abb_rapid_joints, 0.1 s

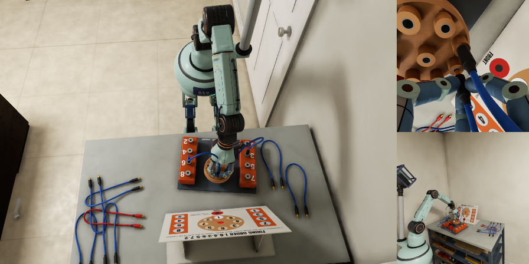R joints -3 26 93 -20 33 22, 602 -12 135, 36 -16 -92, 93 -4 37, 8, tips 0 -12 143, 10 6 142, -10 6 143. Torso joints 272. Base. Camera 1010 -122 1213, -49 4 -87, 8 100 0
MoveAbsJ [-3.1,26.3,93.0,-19.7,33.4,21.7], vmax, fine, tool0;
g_MoveTo 7.6;
Set_thumb [0.0,-12.4,143.0];
Set_index [9.5,5.7,142.1];
Set_middle [-10.3,5.7,142.6];
Set_torso [272.1];
Set_base [0.0,0.0,0.0];

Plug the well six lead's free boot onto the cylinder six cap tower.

MoveAbsJ [-3.1,27.0,93.0,-20.5,32.8,22.4], vmax, fine, tool0;
g_MoveTo 34.2;
Set_thumb [0.0,17.5,120.6];
Set_index [-25.2,-14.9,107.3];
Set_middle [25.5,-14.8,106.7];
Set_base [0.1,-0.1,0.0];
